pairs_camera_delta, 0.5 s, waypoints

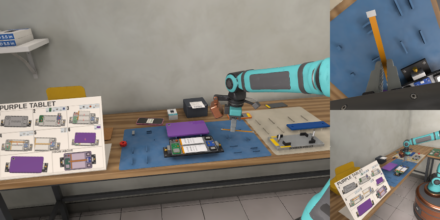R 309 83 1057, 4 89 46, -23 46 -86, 9. Base. Camera 614, -5 -90 -43

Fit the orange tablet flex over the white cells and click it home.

position x=-144 y=+25 z=-36 rotation rx=-2.2 ry=-12.7 rz=-6.8 grip=-2 | base forward=+0 left=+0 turn_left=+0.0
